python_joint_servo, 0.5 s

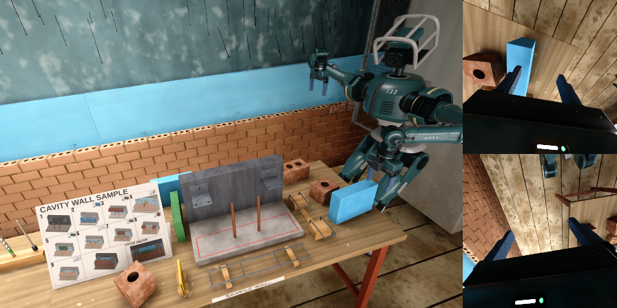R joints 137 67 -98 123 -55 108 -119, 301 -267 1100, 1 1 -100, 0 100 1, 110. L joints 108 66 -109 97 97 -87 33, 459 372 919, 0 0 -100, -5 100 0, 72. Torso joints 327. Base. Camera 1225 931 1555, -25 -82 -51, -94 33 -7
right.servo_j([2.385, 1.165, -1.711, 2.150, -0.958, 1.882, -2.078])
right.gripper.move(0.110)
left.servo_j([1.886, 1.150, -1.898, 1.700, 1.688, -1.515, 0.573])
left.gripper.move(0.072)
torso.move(0.327)
base.move(0.000, 0.000, 0.000)

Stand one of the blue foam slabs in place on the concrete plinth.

right.servo_j([2.383, 1.167, -1.712, 2.153, -0.960, 1.880, -2.077])
left.servo_j([1.896, 1.064, -1.883, 1.751, 1.713, -1.522, 0.714])
torso.move(0.328)
